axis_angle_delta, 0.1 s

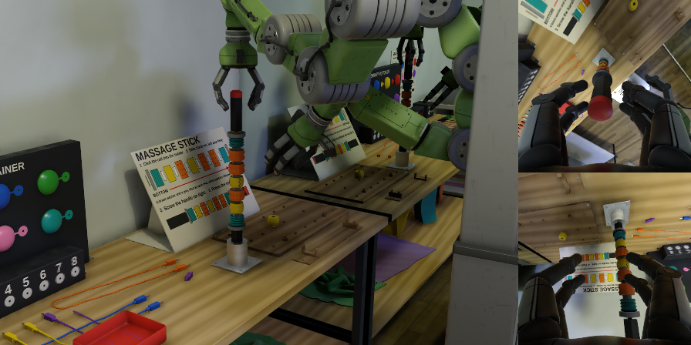R 411 -190 1008, 60 -14 -79, 23 97 0, 62, tips 18 -40 147, 18 39 147, -18 39 147, -18 -39 147. L 527 -167 1147, 0 0 -100, -82 -57 0, 48, tips 18 32 146, 18 -32 146, -18 -32 146, -18 32 146. Base. Camera -235 1155 1414, 45 -85 -28, -88 -47 0

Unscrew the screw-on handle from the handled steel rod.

right position: 0.0 0.1 0.0; gripper: 6.3; thumb: 0.0 0.0 0.0; index: 0.0 0.0 0.0; middle: 0.0 0.0 0.0; ring: 0.0 0.0 0.0
left position: 0.0 0.1 0.0; rotation: 0.67 0.72 0.21 0.1; gripper: 4.8; thumb: 0.0 0.0 0.0; index: 0.0 0.0 0.0; middle: 0.0 0.0 0.0; ring: 0.0 0.0 0.0
base: 0.0 0.0 0.0
